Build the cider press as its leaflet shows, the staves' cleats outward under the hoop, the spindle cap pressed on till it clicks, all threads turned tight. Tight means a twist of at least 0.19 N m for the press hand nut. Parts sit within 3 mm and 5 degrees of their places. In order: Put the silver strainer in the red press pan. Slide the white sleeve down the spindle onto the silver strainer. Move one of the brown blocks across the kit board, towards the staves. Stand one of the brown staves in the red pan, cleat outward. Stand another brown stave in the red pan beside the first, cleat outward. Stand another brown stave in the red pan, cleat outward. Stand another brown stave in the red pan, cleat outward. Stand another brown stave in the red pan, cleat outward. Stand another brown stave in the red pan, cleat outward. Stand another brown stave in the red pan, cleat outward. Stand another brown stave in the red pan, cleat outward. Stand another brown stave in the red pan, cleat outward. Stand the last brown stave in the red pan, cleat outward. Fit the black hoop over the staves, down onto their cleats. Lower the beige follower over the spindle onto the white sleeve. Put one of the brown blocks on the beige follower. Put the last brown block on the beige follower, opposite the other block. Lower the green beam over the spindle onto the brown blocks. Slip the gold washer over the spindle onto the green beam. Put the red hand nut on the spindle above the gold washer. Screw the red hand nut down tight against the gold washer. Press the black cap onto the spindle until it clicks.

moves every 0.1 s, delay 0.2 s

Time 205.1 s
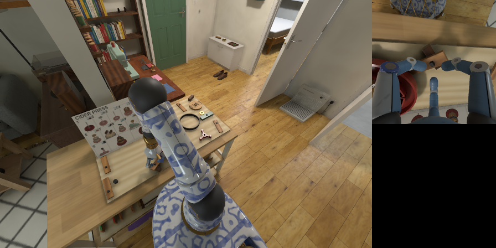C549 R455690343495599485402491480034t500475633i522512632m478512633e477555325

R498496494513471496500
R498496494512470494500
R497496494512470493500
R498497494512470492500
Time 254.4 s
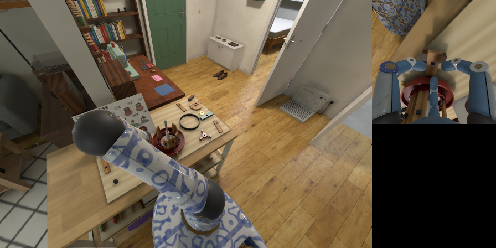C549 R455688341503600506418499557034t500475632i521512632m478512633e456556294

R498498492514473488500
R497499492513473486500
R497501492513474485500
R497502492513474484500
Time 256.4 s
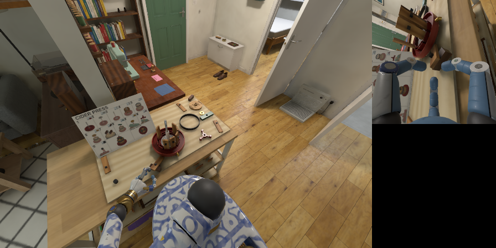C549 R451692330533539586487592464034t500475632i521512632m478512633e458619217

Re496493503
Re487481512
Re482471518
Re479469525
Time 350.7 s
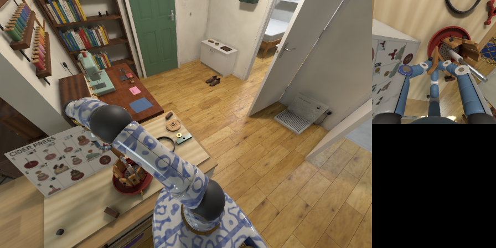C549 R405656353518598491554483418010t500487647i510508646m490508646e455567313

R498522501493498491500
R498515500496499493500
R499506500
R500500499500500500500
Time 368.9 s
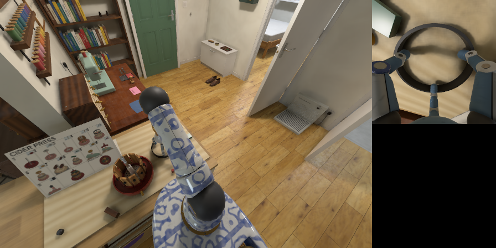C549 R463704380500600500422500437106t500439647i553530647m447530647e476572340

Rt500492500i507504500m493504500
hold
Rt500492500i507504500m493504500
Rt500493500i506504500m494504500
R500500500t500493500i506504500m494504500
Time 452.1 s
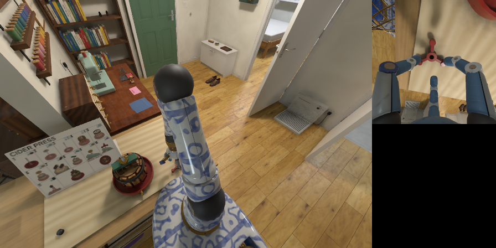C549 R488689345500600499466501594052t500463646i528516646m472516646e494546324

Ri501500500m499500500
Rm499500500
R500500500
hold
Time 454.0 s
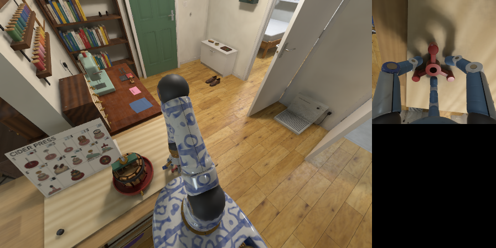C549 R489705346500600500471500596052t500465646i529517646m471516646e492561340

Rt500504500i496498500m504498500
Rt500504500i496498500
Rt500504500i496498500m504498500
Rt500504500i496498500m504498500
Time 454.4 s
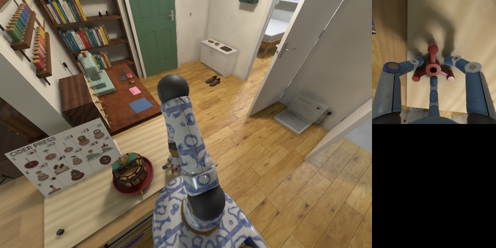C549 R489705346500600500472501596045t500469646i527515646m474515646e492561340

Rt500504500i496498500m504498500
Rt500504500i496498500m504498500
Rt500504500i496498500m504498500
Rt500504500i496498500m504498500
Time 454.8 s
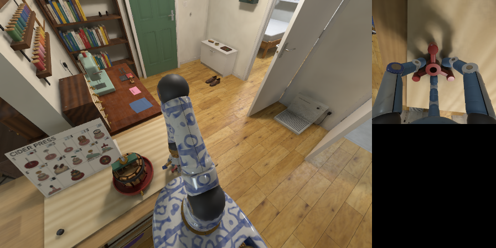C549 R489705346500600500472501596036t500474646i522513646m478513646e492561340

Rt500504500i496498500m504498500
Rt500499500i496498500m504498500
R500500500i496497500m499500500
Rt500504499i497498499m503498499
Rt500510497i490494495m511494495
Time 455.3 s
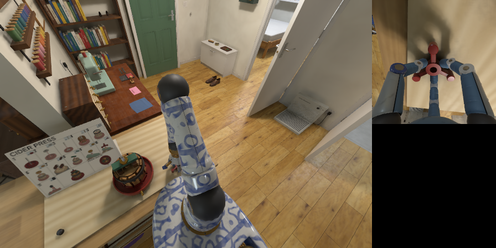C549 R489705346500600500472500596029t500476646i517510647m480511647e492561340

Rt500513496i487492493m515492493
Rt500511496
R500498500i487493493
R500489500
R499478500500499500500
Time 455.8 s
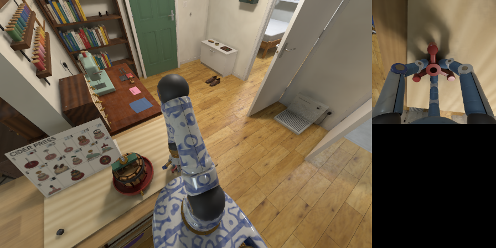C549 R489705345500600500472501596025t500478646i517509646m482511646e492561340

R494467499500496500500
R486460498500492500500i486493493m514491493
R476456498500486500500t500512494i484492491m516490491
R467453496500481500500t500514494i483491490m518489490
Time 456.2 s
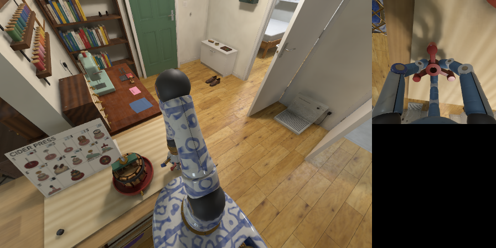C549 R486692345500600500466500594025t500478646i517509646m482511646e492550329

R463451496500479499500t500514493i482491489m519489489
R462450496500479499500i482491490
R461450496500478500500
R461451496500478500500
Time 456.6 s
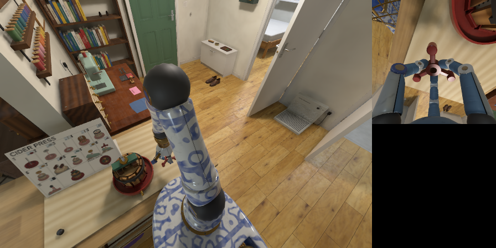C549 R472672344500600500441500581025t500479646i516509646m482511646e493538309

R461451496499478500500
R461451496499478500500
R459455496500478500500
R458464496500479500500
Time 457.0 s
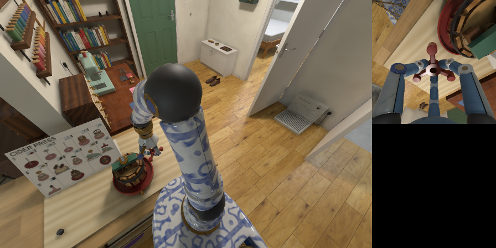C549 R458654342500600500421500561025t500479646i516509646m482511646e496534300

R454478496500480500500
R452489495499482500500
R459496495499486500500t500514494i482492491
R472499497500490501500
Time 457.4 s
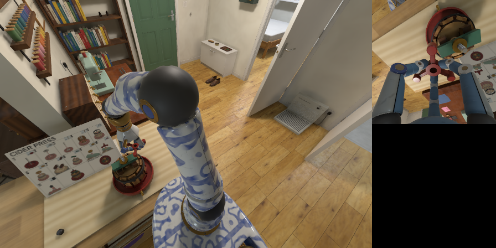C549 R439641340501600500406501534025t500479646i516509646m482511646e495534298

R486500498
R495500499500498501500
R500499500
hold
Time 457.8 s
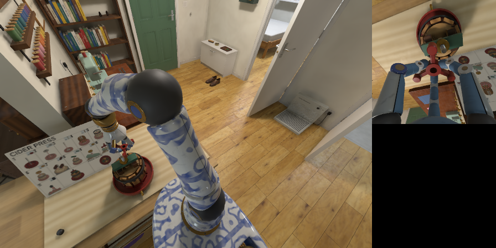C549 R429640339501600500403501522025t500479646i516509646m482511646e488537301

hold
hold
R500500500i481493490m519488489
hold
hold
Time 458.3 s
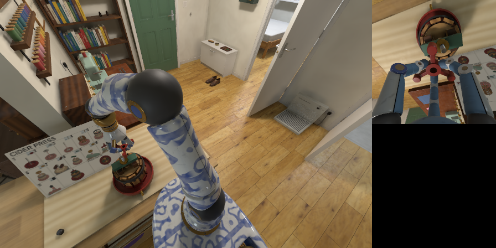C549 R429640339500600500402500522025t500479646i516510646m482511646e488537301

hold
R496500492501502500500
R492501483501503500500
R491502479502503500500
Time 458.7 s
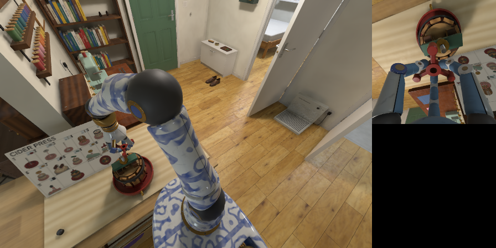C549 R428641338500600500403500523025t500479646i516510646m482511646e488537301

R492504482501503501500
R495508490
R498511496500501500500
R500510499
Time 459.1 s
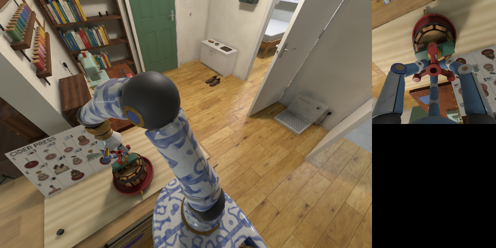C549 R425642332500600502404499527025t500479646i516510646m482511646e487537299

R501507500
R501504500
hold
hold
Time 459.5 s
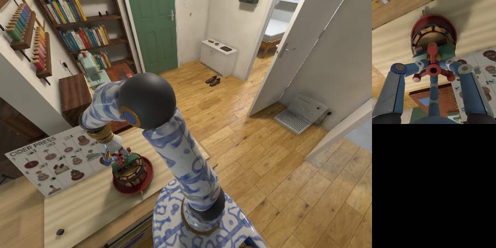C549 R425646331500600502404499527025t500479646i516510646m482511646e485538299

R500499500
R500500500i482493491m520489489
R500504500
R500508500
R500509500
R500507500
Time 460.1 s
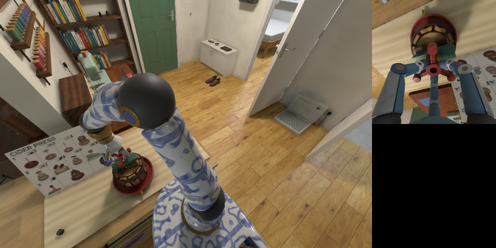C549 R425648331500600502404499527025t500479646i516510646m482511646e484538300

R500503500
hold
R500500500
hold
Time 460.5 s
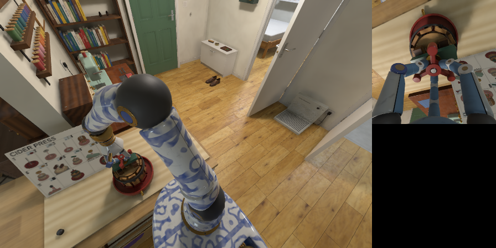C549 R425650331500600502404499527025t500479646i516510646m482511646e483539301

R500500500500501500500
R500500500500507500500
R500500500500515500500
R500500500500528500500
R499500500500541500500
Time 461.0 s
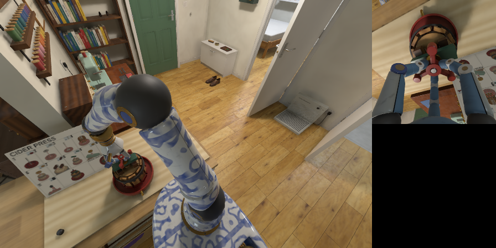C549 R425650331500600502407499537025t500479646i516510646m482511646e483539300

R499500500500549500500i481494490
R500501500500552501500
R500501500500554501500
R500500500500552500500
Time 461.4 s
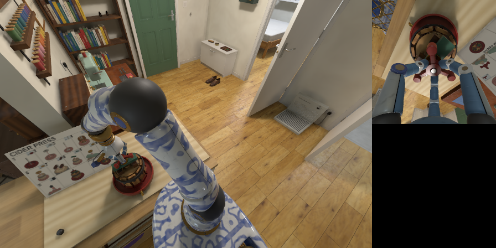C549 R425651331501600502450499587025t500479646i516510646m482511646e481539298

R500500500500544500500
R500500500500536500500
R500500500500525500500
R500500500500515500500
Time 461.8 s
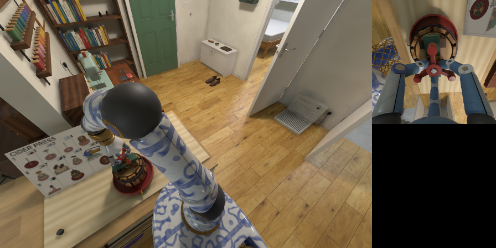C549 R425651331502600501508499600025t500480646i516510646m482512646e479540295

R500500500501507500500
hold
R500500500500500500500i480494491
hold
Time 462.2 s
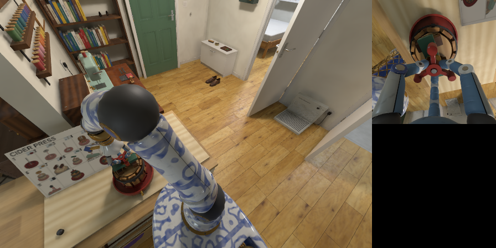C549 R425651331502600501527498596025t500480646i516510646m482512646e478540294

R500501500t500509496i485495494m515490492
Rt500503499i495498498m505497498
Rt500499500i501500500m499500500
Rt500499500m499500500
Rt500498500i501501500m499501500
Rt500498500i502501500m499501500
Rt500494500i506504500m495503500
Rt500488501i511506500m490505500
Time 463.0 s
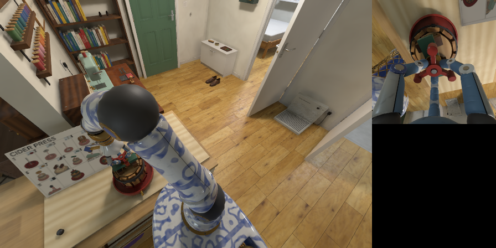C549 R425651331502600501527499596030t500477646i518511647m480513647e478540294

Rt500484501i515508500m486506500
Rt500482500i516509500m484507500
Rt500482500i516509500m484508500
Rt500482500i516509500m484509500
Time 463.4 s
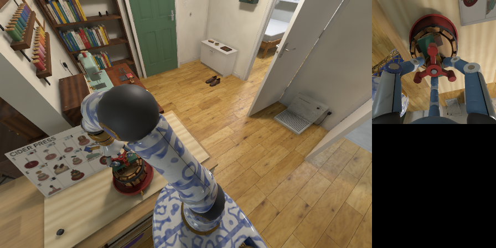C549 R425651331502600501527499596057t500463647i531518647m469519647e478540294

Rt500483500i516509500m484509500
Rt500489500
hold
hold
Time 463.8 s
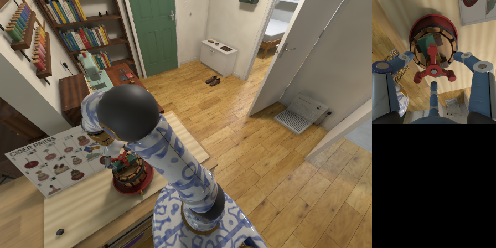C549 R425651331502600501527499596101t500441647i550529647m450529647e478540294

hold
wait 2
R501499502500500501500
R502499505499500502500
R504499509
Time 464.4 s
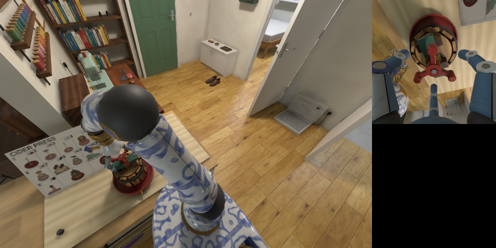C549 R425651332502600501527499596108t500438647i553531647m446531647e478540295

R504498513
R504498514
R502498514500499500500
R489499518500493500500
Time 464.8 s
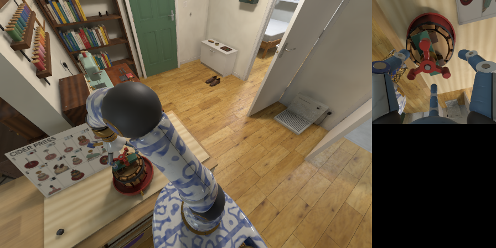C549 R426650336500600500527500596108t500438647i553531647m446531647e479540297

R476500523500487500500
R478502529501484500500
R489501532501484500500
R505500529500484500500t500503500
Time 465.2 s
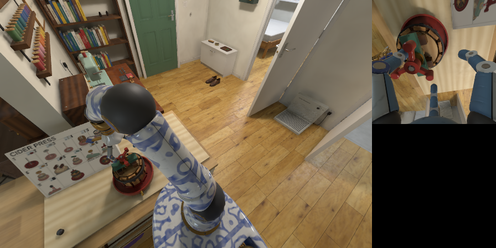C549 R420650346501600500512500599110t500436647i553531647m446531647e474545303

R515500521500485501500
R522500507501484501500t500504500
R523500493501484500500
R516500479500484500500
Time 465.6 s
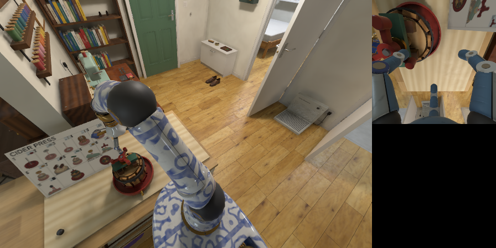C549 R423650354500600500492500600108t500438647i553531647m446531647e474546307

R506500470500484500500
R491500466500484499500t500498500
R478500468500484499500t500496500
R466501477499484500500
